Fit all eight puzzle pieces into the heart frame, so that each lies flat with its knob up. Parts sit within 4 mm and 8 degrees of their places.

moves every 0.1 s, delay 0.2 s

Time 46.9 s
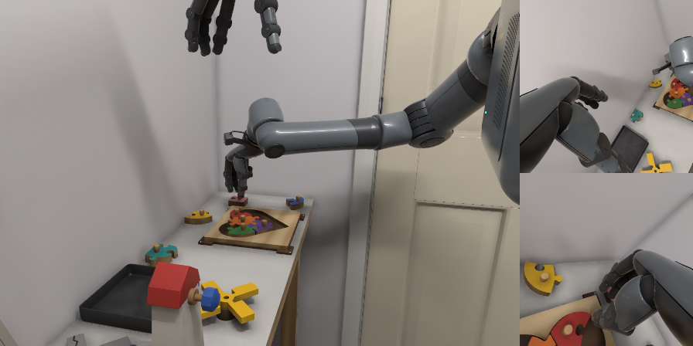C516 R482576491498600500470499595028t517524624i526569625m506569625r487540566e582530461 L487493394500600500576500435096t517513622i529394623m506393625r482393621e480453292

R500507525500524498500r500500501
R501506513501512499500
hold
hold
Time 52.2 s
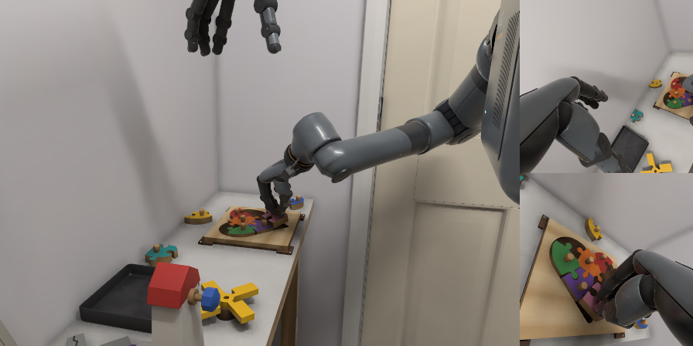C516 R506580459513597521426495567002t517536623i524554625m506556625r487542557e603529463 L487493393500600500576500435096t517513622i529394623m506393625r482393621e480453292

R500504500499502502500
R501504501496501504500
R503505502493500507500
R504505504491500509500
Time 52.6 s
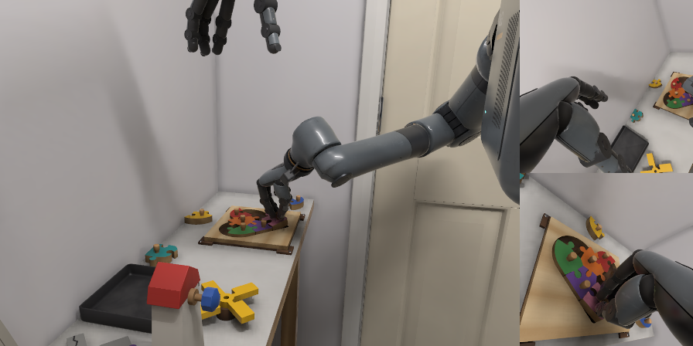C516 R506581459510598518427495568002t517536623i524554625m506556625r487542557e605529462 L487493393500600500576500435096t517513622i529394623m506393625r482393621e480453292

R504504504491501509500
R504503503492501508500e518492501
R503503502494501505500
hold
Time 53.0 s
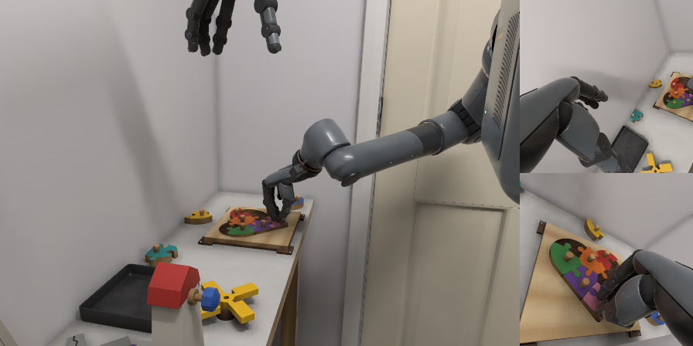C516 R507583460498600506428494569002t517536623i524554625m506556625r487542557e613527462 L487493394500600500576500435096t517513622i529394623m506393625r482393621e480453292

hold
Rt501507498r500501500
R500502500t500503499i500498499m500498499
Rt500499500i500501500m500501500r500499500
Rt500499500r500499500
Rt500498500i500502500m500502500
